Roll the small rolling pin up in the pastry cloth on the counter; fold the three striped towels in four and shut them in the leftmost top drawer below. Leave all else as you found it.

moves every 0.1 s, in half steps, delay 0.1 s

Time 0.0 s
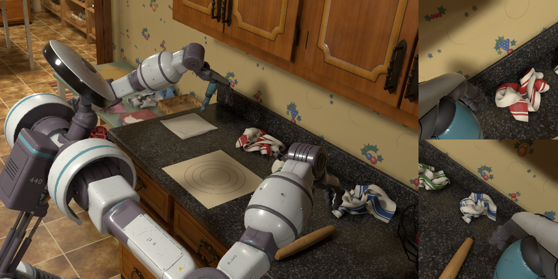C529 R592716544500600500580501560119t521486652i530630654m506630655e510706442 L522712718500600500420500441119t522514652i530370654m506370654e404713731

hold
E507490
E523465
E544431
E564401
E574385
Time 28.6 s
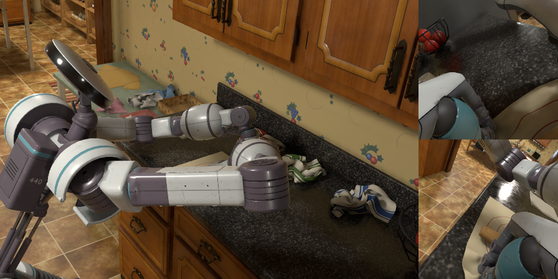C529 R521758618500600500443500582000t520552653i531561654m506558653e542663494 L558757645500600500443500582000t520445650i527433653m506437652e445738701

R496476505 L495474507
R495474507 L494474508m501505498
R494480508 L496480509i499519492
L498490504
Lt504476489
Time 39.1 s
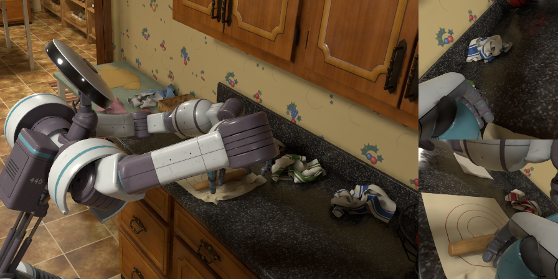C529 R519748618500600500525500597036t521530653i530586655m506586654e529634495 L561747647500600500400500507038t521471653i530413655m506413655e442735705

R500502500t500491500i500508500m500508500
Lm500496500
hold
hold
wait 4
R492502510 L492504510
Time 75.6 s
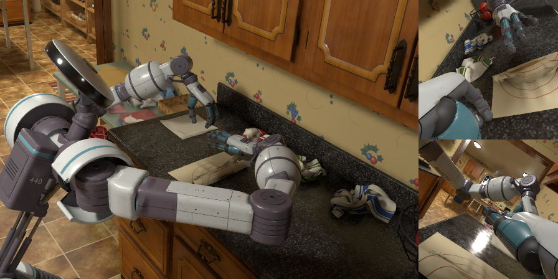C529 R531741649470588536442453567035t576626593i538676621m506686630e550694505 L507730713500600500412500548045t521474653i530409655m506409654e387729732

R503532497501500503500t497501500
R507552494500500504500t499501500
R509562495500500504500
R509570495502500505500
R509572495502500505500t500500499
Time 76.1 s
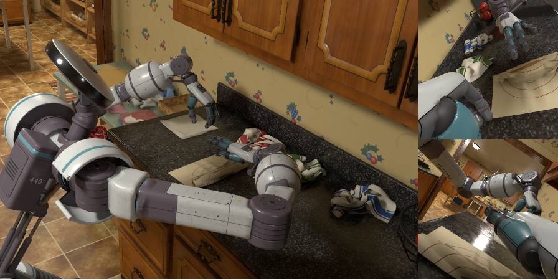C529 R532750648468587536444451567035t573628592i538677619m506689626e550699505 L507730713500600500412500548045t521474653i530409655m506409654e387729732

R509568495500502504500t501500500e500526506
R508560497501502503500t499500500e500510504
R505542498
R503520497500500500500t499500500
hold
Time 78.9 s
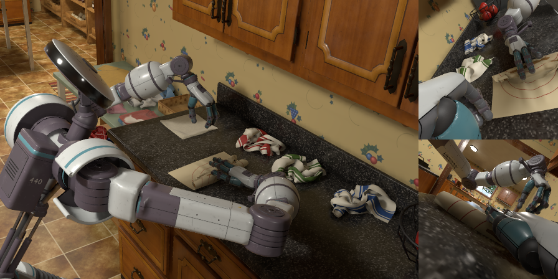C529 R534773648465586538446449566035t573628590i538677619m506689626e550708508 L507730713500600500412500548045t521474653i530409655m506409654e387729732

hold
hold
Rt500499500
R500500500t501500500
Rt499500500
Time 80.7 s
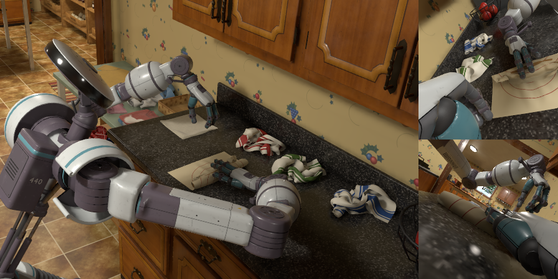C529 R535775646464586537446448567035t572628592i538677619m506689626e549708507 L507730713500600500412500548045t521474653i530409655m506409654e387729732

R506502492
R509502489
R509502489
R509502489
R509502489
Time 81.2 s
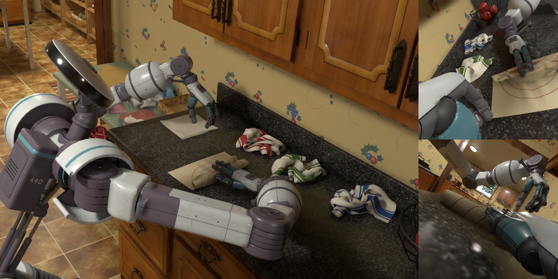C529 R537775644464586537446448567035t572628592i538677619m506689626e549709506 L507730713500600500412500548045t521474653i530409655m506409654e387729732

R511502489
R511502489
R511504489i500499502
R509504489500500500500
R509502489i500497504
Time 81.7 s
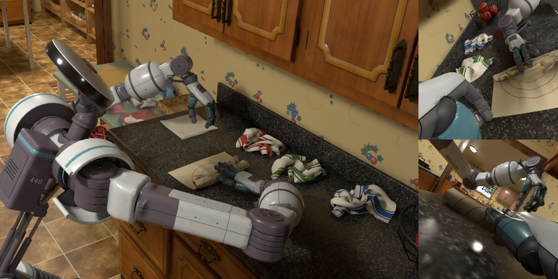C529 R539775641464585538446448567036t572628592i538679617m506690625e549709504 L507730713500600500412500548045t521474653i530409655m506409654e387729732

R509504489i500497504
R509504489i500496505
R509504489i500497504
R509502489
R508504490
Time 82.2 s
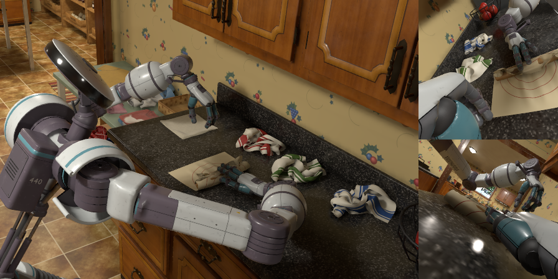C529 R542775638464585538447447566036t572628592i538679618m506690626e548709502 L507730713500600500412500548045t521474653i530409655m506409654e387729732

R508502490i500498502
R509502489i500497502
R509502489i500498501
R509502489
Ri500501500
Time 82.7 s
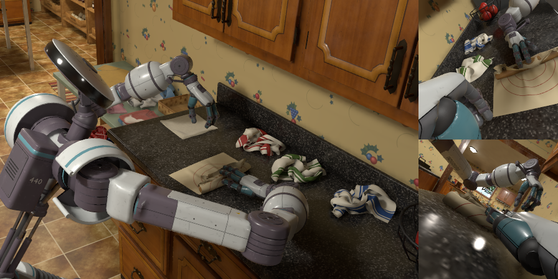C529 R544775636464585538446448566035t572628592i538676621m506690626e548708500 L507730713500600500412500548045t521474653i530409655m506409654e387729732

R503500497
hold
hold
Re503486503
Ri499498501
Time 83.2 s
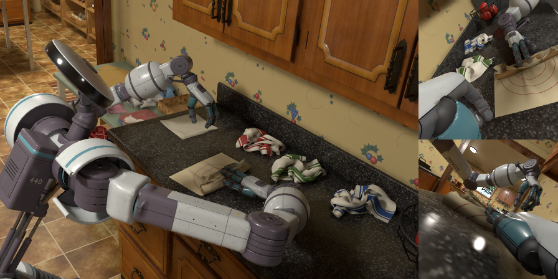C529 R545775634464585538446448566036t572628592i538678619m506690626e547708499 L507730713500600500412500548045t521474653i530409655m506409654e387729732

hold
hold
hold
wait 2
Ri500501500
hold
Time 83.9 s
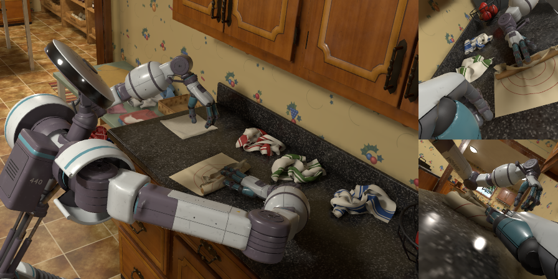C529 R545775635464585538446448567035t572628592i537676620m506690626e548706500 L507730713500600500412500548045t521474653i530409655m506409654e387729732

hold
hold
Ri501499500
hold
hold
hold
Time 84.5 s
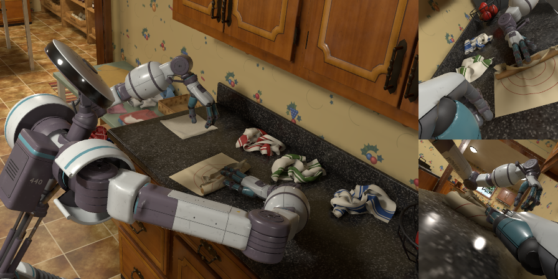C529 R545775635464585538446448567035t572628592i538677620m506690626e548707500 L507730713500600500412500548045t521474653i530409655m506409654e387729732

hold
R497500503
R492502510499500502500
R488502513
R487502512
R487502510
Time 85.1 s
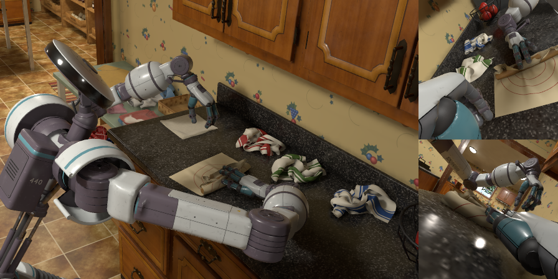C529 R543776636463585537447448567035t572628592i538677619m506690626e548707501 L507730713500600500412500548045t521474653i530409655m506409654e387729732

R487502510499500502500
R487502512
R488502513497500501500
R488502513497500501500
R487502512t499501500
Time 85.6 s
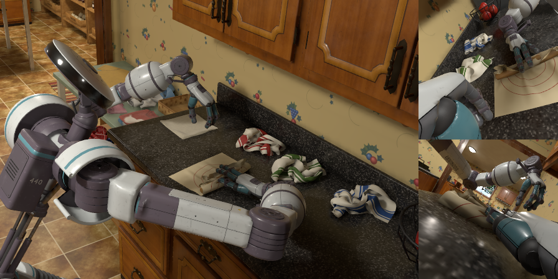C529 R540776639463585536447448568035t572628592i538677619m506690626e549707503 L507730713500600500412500548045t521474653i530409655m506409654e387729732

R487502512499500502500t500501500
R487500512
R488500513
R488500513
R489500511499502502500
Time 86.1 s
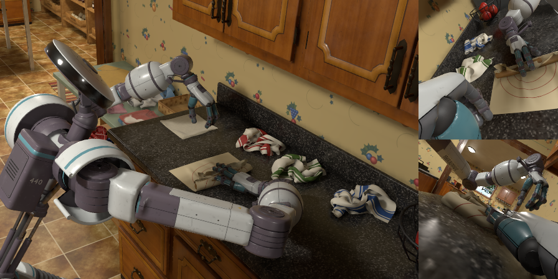C529 R537776642462585535448448568035t572628591i538677619m506690626e549707506 L507730713500600500412500548045t521474653i530409655m506409654e387729732

R487502512
R487502512497500501500t500500501
R487502512
R488500513
R487502512499500502500t498501500
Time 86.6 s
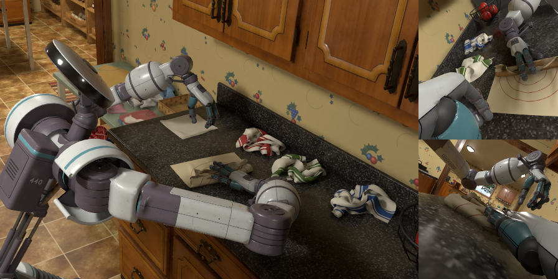C529 R534777645461585534448449569035t573628592i538677619m506690626e550707508 L507730713500600500412500548045t521474653i530409655m506409654e387729732

R487502512t496501500
R487500512499500502500
R488500513t501499500
R488500513497500501500t502499500
R487500512
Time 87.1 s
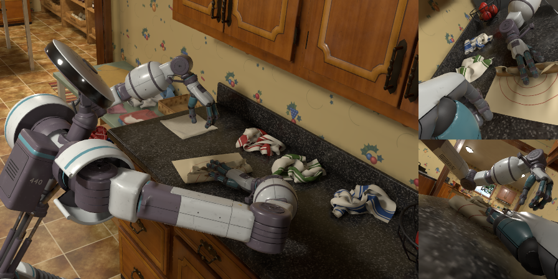C529 R530777648460585534449448569035t572628592i538677619m506690626e550708510 L507730713500600500412500548045t521474653i530409655m506409654e387729732

R487500512
R487502510499500502500
R489502511
R492502508
Rt500501500
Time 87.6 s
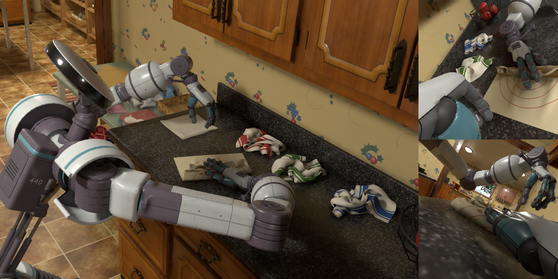C529 R527777651458585533450448569035t572628592i538677619m506690626e551708513 L507730713500600500412500548045t521474653i530409655m506409654e387729732

hold
R500500500498500499500
hold
hold
R499502502
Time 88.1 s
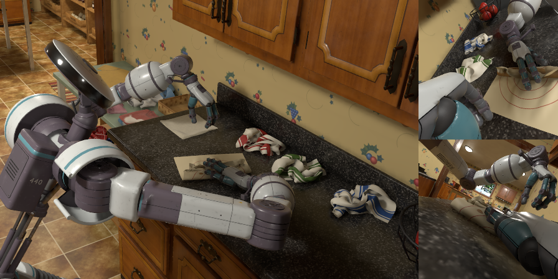C529 R527777651459585533450449570035t573628592i538677619m506690626e551707514 L507730713500600500412500548045t521474653i530409655m506409654e387729732

hold
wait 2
R502482496
R502460494
R502440496501504498500
R499436497499508497500
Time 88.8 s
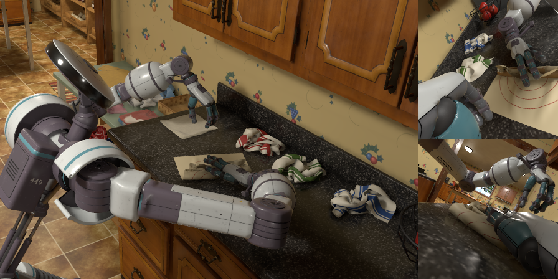C529 R527772651459585533450449570035t573628591i538677619m506690626e551705513 L507730713500600500412500548045t521474653i530409655m506409654e387729732

R496430498497514492500
R494426500496522490500
R488424502495526487500
R484426502495526487500
R482430506495524487500
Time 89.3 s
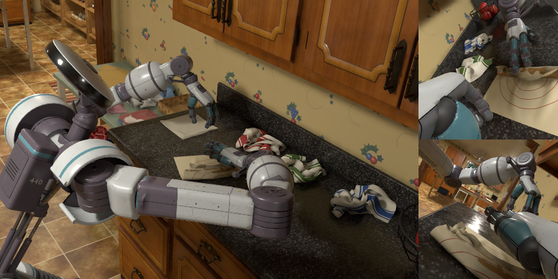C529 R526754651472589535459456580035t573628591i538677619m506690626e550691505 L507730713500600500412500548045t521474653i530409655m506409654e387729732

R482438508496524488500e486418486
R481446509496520488500e487428495
R482456508497516490500
R490474504498510495500
hold
